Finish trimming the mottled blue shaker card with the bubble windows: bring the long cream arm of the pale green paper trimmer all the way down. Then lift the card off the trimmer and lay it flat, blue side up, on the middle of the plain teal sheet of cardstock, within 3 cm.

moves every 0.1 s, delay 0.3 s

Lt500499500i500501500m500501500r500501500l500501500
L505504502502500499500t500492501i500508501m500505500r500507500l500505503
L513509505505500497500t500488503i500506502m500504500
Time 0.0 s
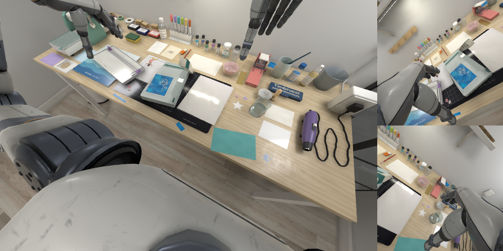C564 R533543329501600500547500588096t515488623i521606624m504606625r487607622l472604602e575511266 L432557349500600500453500411096t515512623i521394624m504394625r487393622l472396602e397554287

L523516509510501494500t500493501i500507501m500505500l500502501
L532523513514501492500t500497500i500504500m500505500r500505500l500503501
L537527515515501491500i500503499m500505500l500503501
L539528516516502490500t500494501i500501500m500503500
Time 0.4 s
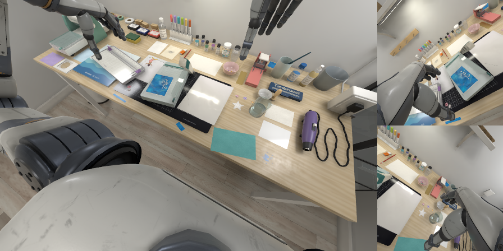C564 R533543329501600500547500588096t515488623i521606624m504606625r487607622l472604602e575511266 L438561352505600508453509412088t515502625i521401626m504398625r487400622l472400605e397558284

L539528515517502490500t501476500i500510501m500507500
L539528515517501490500t500501500i500499500m500501500
L538527515516501489500i500498499
L538527516516502489500m500498500
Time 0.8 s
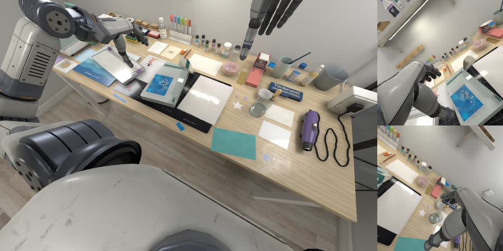C564 R533543329501600500547500588096t515488623i521606624m504606625r487607622l472604602e575511266 L453571359516595528454532417081t515499625i521405626m504403625r488404622l473406607e397564280

L539528516517502490500
L539527516517501490500
L537522515513501493500
L534518513
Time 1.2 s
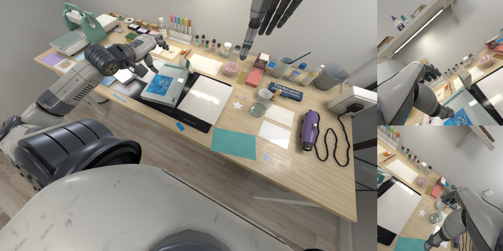C564 R533543329501600500547500588096t515488623i521606624m504606625r487607622l472604602e575511266 L470583367530582549459558429082t515501625i521405625m504404625r488404622l473407608e399570278

L526514511502500499500
L518510509
L511506505
L504502502
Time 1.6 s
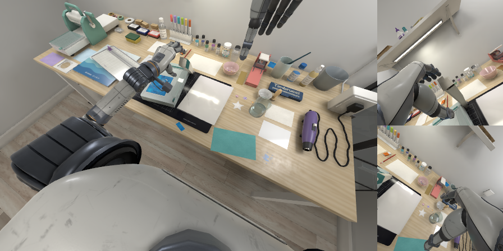C564 R533543329501600500547500588096t515488623i521606624m504606625r487607622l472604602e575511266 L487591374537571560463570439083t515502625i521404625m504404625r488404622l473407608e413588282

hold
hold
L499502494493498503500
L497505486487495506500
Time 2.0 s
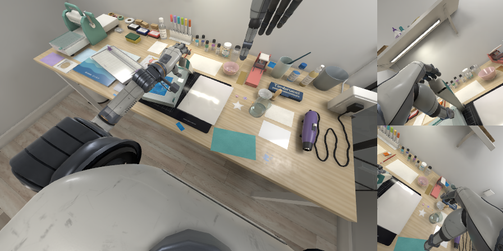C564 R533543329501600500547500588096t515488623i521606624m504606625r487607622l472604602e575511266 L491593376537571560464571439083t515502625i521404625m504404625r488404622l473407608e418592284

L496510478485495507500
L494514474484495507500t500497499i500506500m500505500r500505500l500502501
L494518474484495508500i500502500
L495519476484495508500t500496500m500505500r500505500l500502501
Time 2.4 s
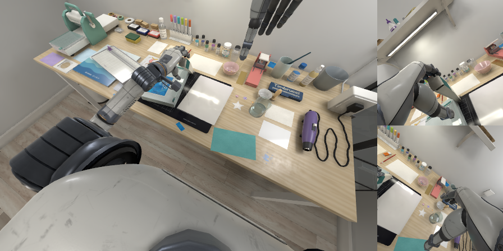C564 R533544329500600500547500588096t515488623i521606624m504606625r487607622l472604602e575511266 L490595371530580553463560429083t515502625i521404625m504404625r488404622l473407608e418592285

L497520479484494507500t500499500i500502500m500501500r500506500l500503501
L498521483485494507500t500492501i500507501m500502500
L499523486484495507500
L499524489484495507500t500492500i500505500m500503500r500502500l500502500
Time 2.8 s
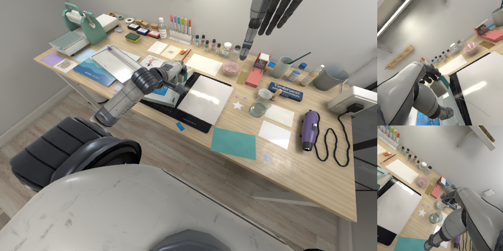C564 R533543329501600500547500588096t515488623i521606624m504606625r487607622l472604602e575511266 L487605358515594531465534413076t515498624i521407625m504408625r488410622l473409609e418591285

L500522493484495507500t500495500i500504500m500503500r500498500l500498499
L501519496485495507500t500495500i500503500m500504500
L500514497491497504500t500505500i500497500m500502500l500499500
L499511496m500502500
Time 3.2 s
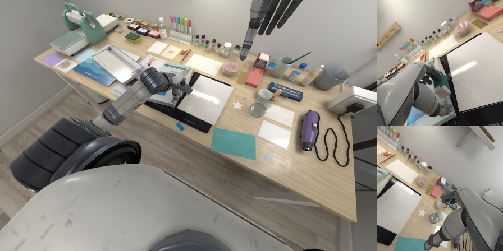C564 R533543329501600500547500588096t515488623i521606624m504606625r487607622l472604602e575511266 L486614353505599511469512406064t515491625i521414626m504409625r488413622l473412609e421592288

L500507497l500501501
Ll500499500
hold
hold
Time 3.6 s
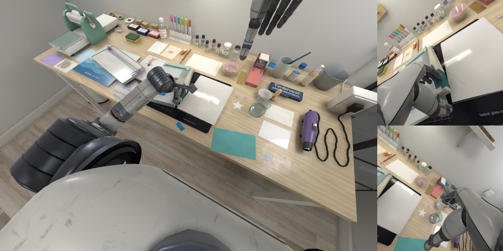C564 R533543329501600500547500588096t515488623i521606624m504606625r487607622l472604602e575511266 L486620351500600500472500404067t515493625i521412626m504411625r488411622l473411609e425593291

hold
L500502500
L500504500
L500506500m500499500
L500506501
L500505501
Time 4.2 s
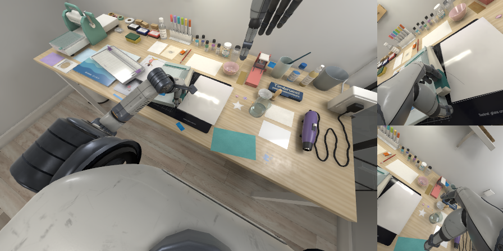C564 R533543329500600500547500588096t515488623i521606624m504606625r487607622l472604602e575511266 L486620351500600500472500404068t515495625i521411626m504412625r488411622l473410609e425594291

L499505500
L500505500
L500500500500500500500
hold
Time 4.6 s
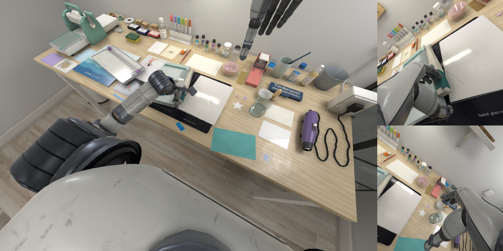C564 R533543329500600500547500588096t515488623i521606624m504606625r487607622l472604602e575511266 L486622351500600500472500404068t515495625i521411626m504412625r488411622l473410609e425594290

Lm500499501
hold
hold
hold
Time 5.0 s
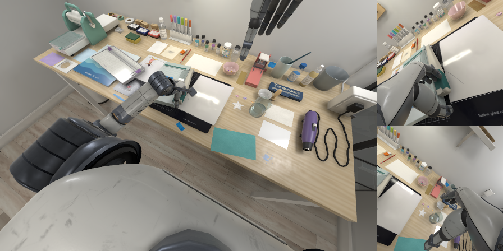C564 R533544329501600500547500588096t515488623i521606624m504606625r487607622l472604602e575511266 L486623351500600501472501404068t515495625i521411625m504412625r488411622l473409609e424594289

L500499500
L499492500499500501500m500498500
L496484503498500501500t500496500i500505500m500506500r500506500l500505500
L485481510t500490500i500512500m500512500r500512500l500512500
L474484517498500501500t500490500m500512500r500512500l500512500
L468491521498500501500t500490500i500512500m500512500r500512500l500511500
L466496523498500501500t500491500i500505500m500506500r500505500l500505500
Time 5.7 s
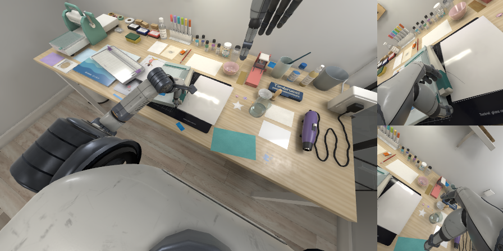C564 R533543329500600500547500588096t515488623i521606624m504606625r487607622l472604602e575511266 L485618352500600499472499404065t515493625i521414626m504414626r488414622l473413609e423592292

L464500523498500501500t500492500i500506500m500506500r500505500l500505500
L464501523498500501500t500497500i500504500r500503500l500502500
L467505522498500501500i500502500
L470511520498500501500t500493498i500505499m500503499
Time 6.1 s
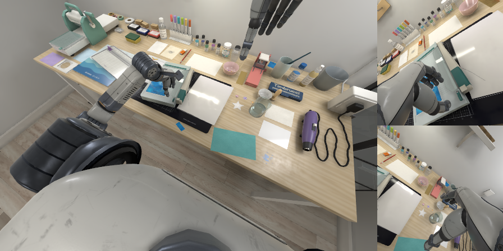C564 R533543329500600500547500588096t515488623i521606624m504606625r487607622l472604602e575511266 L470615361498600496472495404039t515481625i521426626m504427626r488427622l473426609e417586293

L480516513t500498500i500501500m500501500
L492517505499500501500
L498512501
L500504500i500499500
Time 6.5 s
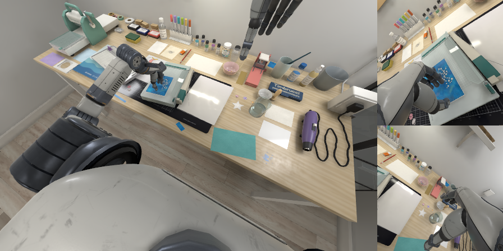C564 R533543329500600500547500588096t515488623i521606624m504606625r487607622l472604602e575511266 L456618369497600492472491404030t515476624i521431625m504430625r488430622l473427609e415583294

hold
hold
L501501500
L503503502501499499500
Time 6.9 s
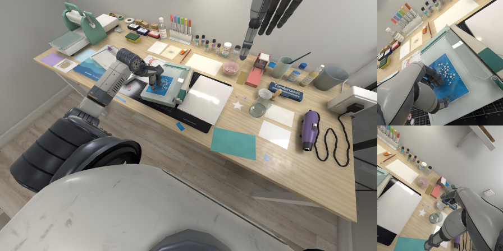C564 R533543329500600500547500588096t515488623i521606624m504606625r487607622l472604602e575511266 L455622370497600491472490405031t515477625i521431626m504430626r488430622l473427609e415584294

L504504503
L503503502501500499500
L501502501
L500503500
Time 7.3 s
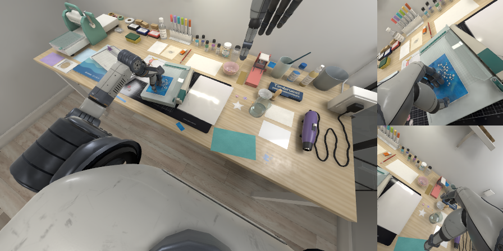C564 R533543329501600500547500588096t515488623i521606624m504606625r487607622l472604602e575511266 L456623370497600492472491404032t515477625i521430625m504430626r488430622l473427609e416584294

L500503499
L499503495
L497503490
L495503484
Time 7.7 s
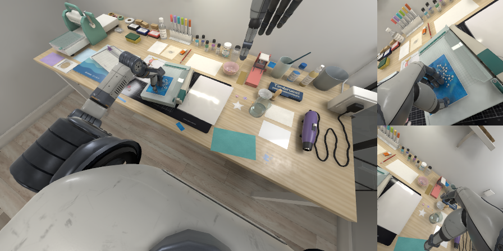C564 R533543329501600500547500588096t515488623i521606624m504606625r487607622l472604602e575511266 L457624371498600492472492404032t515477625i521430625m504430626r488430622l473427609e417585293

L494503479
L493502477i500501500
L493502477m500499500
L493502477m500499499
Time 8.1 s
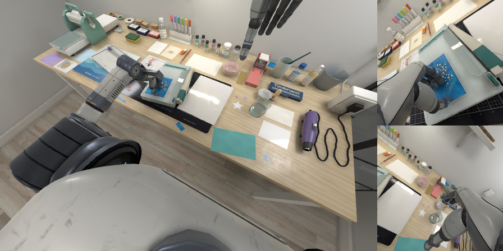C564 R533544329500600500547500588096t515488623i521606624m504606625r487607622l472604602e575511266 L455624365498600493472493404032t515477625i521429625m504430626r488430622l473427609e413585288

L494502478
L495502482
L496502487i500502500
L497502492m500501501
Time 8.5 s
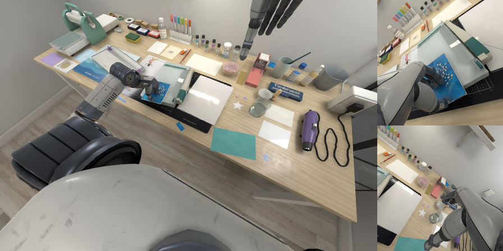C564 R533543329500600500547500588096t515488623i521606624m504606625r487607622l472604602e575511266 L452624355498600493472493404032t515477625i521430625m504430625r488430622l473427609e409585279

hold
hold
hold
hold
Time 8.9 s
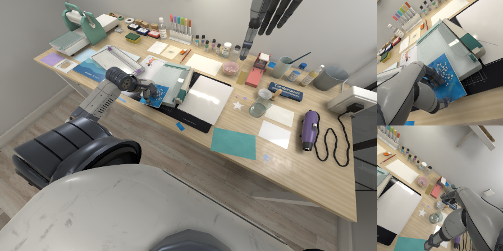C564 R533543329500600500547500588096t515488623i521606624m504606625r487607622l472604602e575511266 L451624352498600493472493404032t515477625i521430626m504430625r488430622l473427609e408585276

L498499498503502499500i500499500m500499500
L495497495509504497500
L495498491514503496500
L495500488516501495500
L495503489517500494500
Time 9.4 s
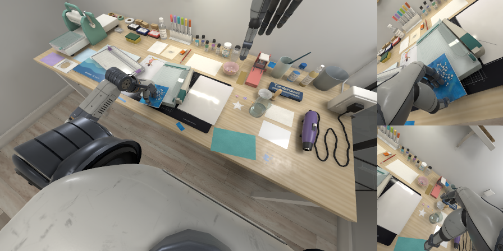C564 R533544329500600500547500588096t515488623i521606624m504606625r487607622l472604602e575511266 L450624352499600495471495404031t515477625i521431625m504430626r488430622l473427609e407585274

L496505491517500494500
L498505494517500495500
L498506496517500494500
L498506497517500494500
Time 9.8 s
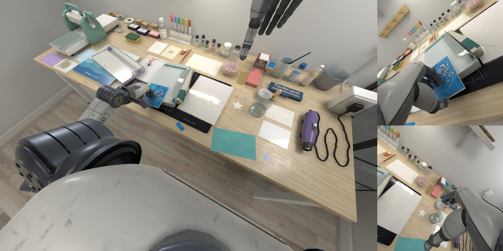C564 R533543329500600500547500588096t515488623i521606624m504606625r487607622l472604602e575511266 L448625348507597521469523408032t515477625i521430625m504430626r488430622l473427609e410589251

L499506498517500494500
L499506499518499494500
L499505500518499494500t500494500i500505500m500505500r500505500l500505500
L500504502517500494500t501488497i500505499m500503499
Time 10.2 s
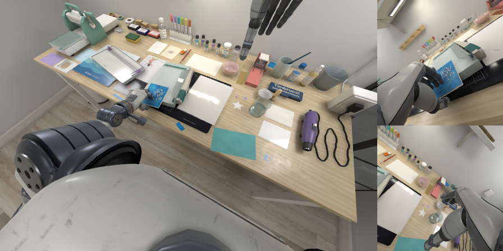C564 R533543329500600500547500588096t515488623i521606624m504606625r487607622l472604602e575511266 L448627347515588546472548417032t515477625i521430625m504430626r488430622l473427609e413588241

L501503504517500494500t500495500i500504500m500505500
L501501504517500494500t501487497i500506499m500504499l500502500
L501500503517500494500t499503501i500500501m500502500
L501499503515500495500
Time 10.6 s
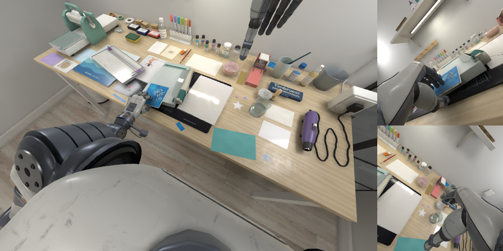C564 R533543329500600500547500588096t515488623i521606624m504606625r487607622l472604602e575511266 L448629348522571567478571433020t516469624i521435625m504433625r488434622l472432609e410586242

L501499503511500496500
L501499501506500498500i500499500
hold
hold
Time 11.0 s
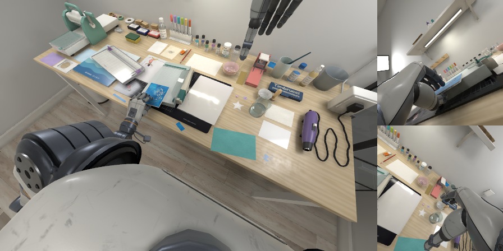C564 R533543329501600500547500588096t515488623i521606624m504606625r487607622l472604602e575511266 L449628350526553581483585450017t515468624i521436626m504436625r488435622l472433609e411589246

hold
Lt500495500i500506500m500504500r500505500l500505500
hold
Lt500495500i500506500m500504500r500505500l500505500
Lt500495500i500506500m500504500r500505500l500505500
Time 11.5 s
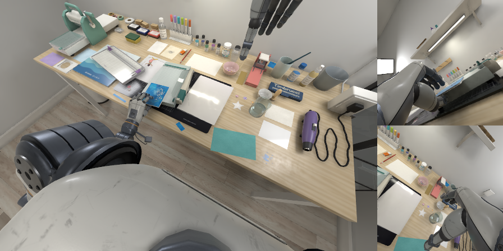C564 R533543329501600500547500588096t515488623i521606624m504606625r487607622l472604602e575511266 L449628350527548583485588454019t515470624i521436626m504436625r488435622l472434609e412590247

Lt500496500i500506500m500504500r500505500l500505500
Lt500496500i500507499m500504500r500505500l500505500
Lt500499500i500503499m500505500r500505500l500506500
Lt500500499i500501499m500504500r500505500
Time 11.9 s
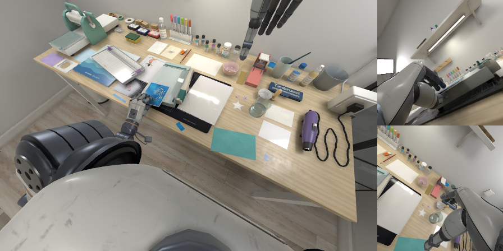C564 R533543329501600500547500588096t515488623i521606624m504606625r487607622l472604602e575511266 L449628350527548583485588454008t515465624i521443626m504441625r488441622l472440609e412590247

Lm500505500
Lt500495499i500503500m500500499r500504500l501503500
Lt501488497i499505498m500500499
Lt502483495i499508497m500501499r500502499
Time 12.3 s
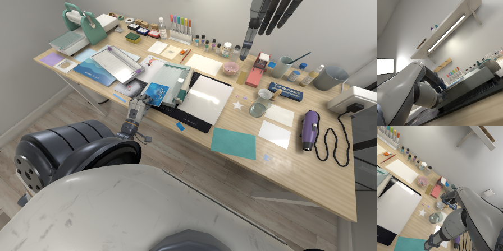C564 R533543329501600500547500588096t515488623i521606624m504606625r487607622l472604602e575511266 L449628350527548583485588454005t515465625i521445626m504446625r488447622l472446609e412590247

L500497501t502483495i499509497m500503499r501504498
L500491501t501485495i499509497
L500483500t501487495i499510496
L500475500
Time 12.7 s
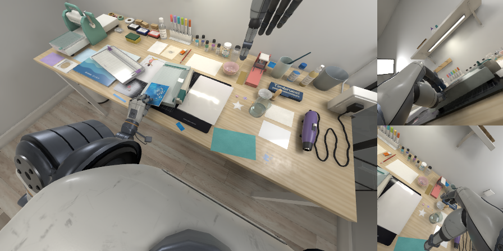C564 R533543329501600500547500588096t515488623i521606624m504606625r487607622l472604602e575511266 L449627350527548584485588455002t515462624i521445626m504445625r487448622l473449609e412590247

L502466499500502500500
L505459498500506500500
L513461493499511500500
L525470487499516500500e476469510
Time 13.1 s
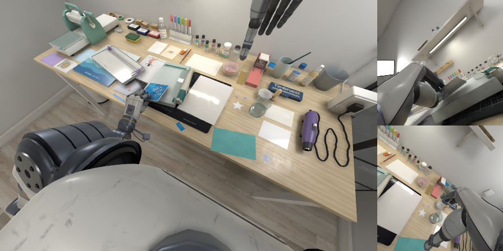C564 R533544329501600500547500588096t515488623i521606624m504606625r487607622l472604602e575511266 L449619350527548583485588455000t515461624i520446626m504447625r488450622l473449609e411588244

L533482483500518501500t500490497i500511496
L537493480500519501500
L539499479499519500500
L540500479500519500500
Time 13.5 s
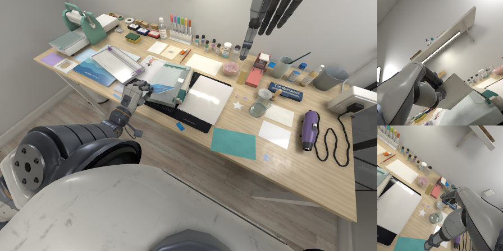C564 R533544329501600500547500588096t515488623i521606624m504606625r487607622l472604602e575511266 L460603345544549575473587458000t516460623i520445626m504447625r488450622l473449609e401574247

L539500480500518501500
L540500479499519501500
L538500480499519500500
L539501480499519500500
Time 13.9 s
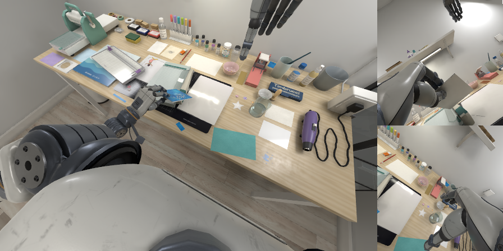C564 R533544329501600500547500588096t515488623i521606624m504606625r487607622l472604602e575511266 L476603336561550561463587466000t515460624i521446626m504447625r488450622l473449609e398571254

L539502480499519501500
L539503480499519501500
L539506481499518501500
L536508482500517501500
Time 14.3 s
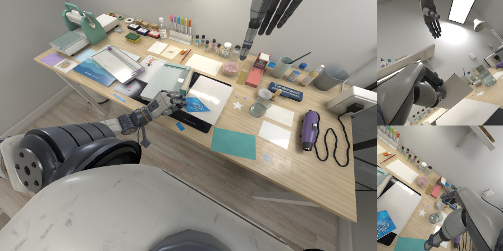C564 R533544329501600500547500588096t515488623i521606624m504606625r487607622l472604602e575511266 L494603327575551541454586477000t515460624i521446626m504447625r488450622l473449609e397570267

L537509481500518501500
L538510482499519501500t499491497
L539510482499519501500
L539511481499519501500
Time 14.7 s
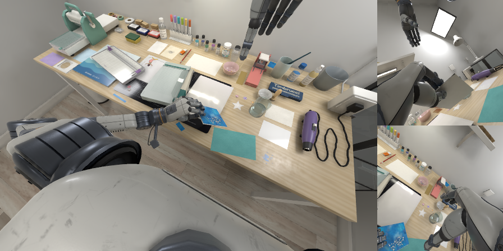C564 R533543329501600500547500588096t515488623i521606624m504606625r487607622l472604602e575511266 L512606317583553519448585490000t515460624i521446626m504447625r488450622l473449609e402574282

L539513481499519501500
L538518482499518501500
L533521485499514500500
L523520489
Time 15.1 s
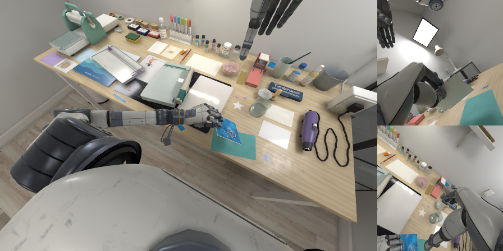C564 R533543329501600500547500588096t515488623i521606624m504606625r487607622l472604602e575511266 L531612307583554492446584506000t515460624i521446626m504447625r488450622l473449609e418583298

L511518494
L501519498
L495518500501500502500
L494516501502500506500
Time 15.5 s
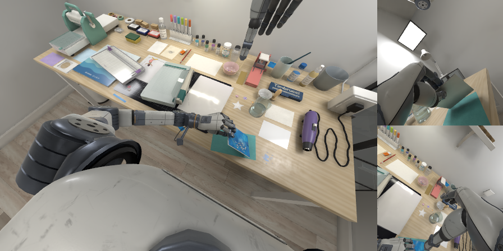C564 R533544329501600500547500588096t515488623i521606624m504606625r487607622l472604602e575511266 L541620302582554481447584512000t515460624i521446626m504447625r488450622l473449609e429588302

L496511501501500507500
L498505501
hold
hold
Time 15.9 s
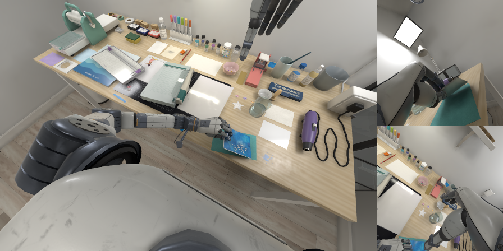C564 R533544329501600500547500588096t515488623i521606624m504606625r487607622l472604602e575511266 L539627302579559482443581514000t515462624i521447625m504447625r488450622l473449609e431590301

L501504500502500507500t500490497i499508497r500502499
L501508499503500513500t500496499i500503499m500501500r500501500
L500508499504501516500t500501500i500499500m500499500r500499500l500499500
L499507500504501517500t500501499i500497500m500497500r500497500l500497500
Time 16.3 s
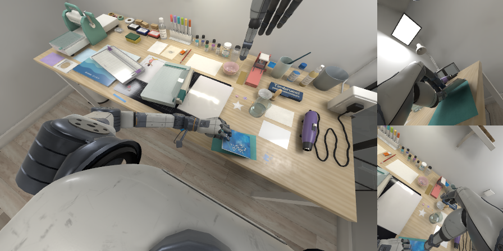C564 R533544329501600500547500588096t515488623i521606624m504606625r487607622l472604602e575511266 L539628302577561482440579514000t515462624i521447625m504447624r488450622l473449609e430590301

L498505500503500516500t500501499i500495500m500495500r500495500l500495500
L497503500503500516500t500509498i500484500m500486500r500478501l500480500
L495502500503500516500t500510499i500482499m500484500r499480499l500485500
L494501502503500513500t500510499i500487499r501486499
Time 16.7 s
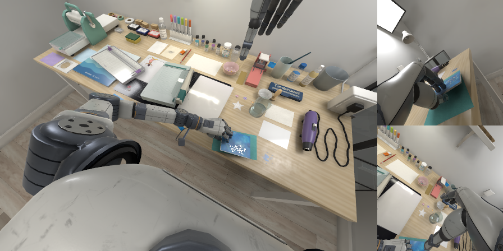C564 R533544329501600500547500588096t515488623i521606624m504606625r487607622l472604602e575511266 L538632302559580486422560518012t515469625i521443626m504442625r488446622l473446609e431580311

L492500502502501510500t500503500i500497500m500496500r500498499l500494499
L492497501501501506500t500499500i500502500m500502500l500496500
L493489501501500503500
L494479501t500506500i500494500m500494500r500493500l500492500
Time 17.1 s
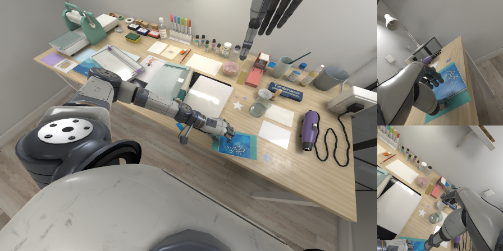C564 R533544329501600500547500588096t515488623i521606624m504606625r487607622l472604602e575511266 L535633303543590490413544520037t515479624i521427625m504427625r488427621l473431609e435570319

L496467501t500514500i500485500m500485500r500486500l500487500
L498460501r500486500
L499461500
L500464500l500497500
